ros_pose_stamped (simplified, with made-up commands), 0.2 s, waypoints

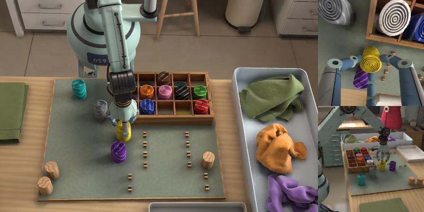R 492 79 913, 1 0 -100, 37 93 0, 47, tips 0 -32 146, 27 16 146, -27 15 146. Base. Camera 1337 86 2206, -58 8 -81, 7 100 5
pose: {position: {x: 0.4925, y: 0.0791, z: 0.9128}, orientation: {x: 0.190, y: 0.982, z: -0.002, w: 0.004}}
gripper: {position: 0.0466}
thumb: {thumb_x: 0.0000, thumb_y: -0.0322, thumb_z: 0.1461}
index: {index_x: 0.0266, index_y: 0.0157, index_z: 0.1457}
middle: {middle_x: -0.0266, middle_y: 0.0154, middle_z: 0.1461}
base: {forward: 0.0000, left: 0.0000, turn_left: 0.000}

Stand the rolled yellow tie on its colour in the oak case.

pose: {position: {x: 0.4890, y: 0.0871, z: 0.9475}, orientation: {x: 0.188, y: 0.982, z: -0.001, w: 0.004}}
gripper: {position: 0.0322}
thumb: {thumb_x: 0.0000, thumb_y: -0.0203, thumb_z: 0.1423}
index: {index_x: 0.0121, index_y: 0.0073, index_z: 0.1400}
middle: {middle_x: -0.0119, middle_y: 0.0071, middle_z: 0.1403}
base: {forward: -0.0001, left: -0.0001, turn_left: 0.000}
